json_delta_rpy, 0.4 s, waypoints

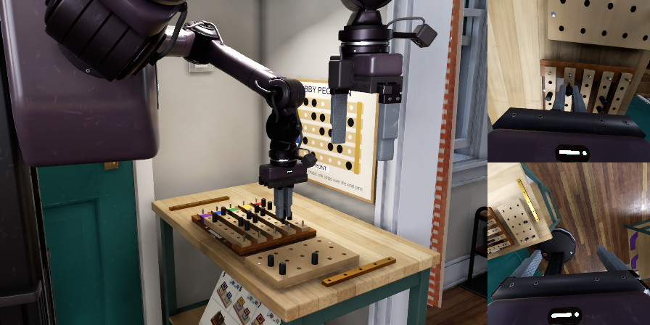R 400 -193 1131, 0 0 -100, 0 -100 0, 110. L 450 214 881, 0 -1 -100, -97 -25 0, 12. Base. Camera 69 -727 1252, 28 93 -24, 96 -29 -1

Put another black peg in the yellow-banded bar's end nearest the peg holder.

{"right": {"position": {"x": -0.5, "y": 0.2, "z": 0.2}}, "left": {"position": {"x": 0.0, "y": 0.0, "z": -10.0}, "rotation": {"roll": -0.1, "pitch": -0.3, "yaw": -0.1}, "grip": 0.05}, "base": {"forward": -0.1, "left": -0.1, "turn_left": 0.0}}
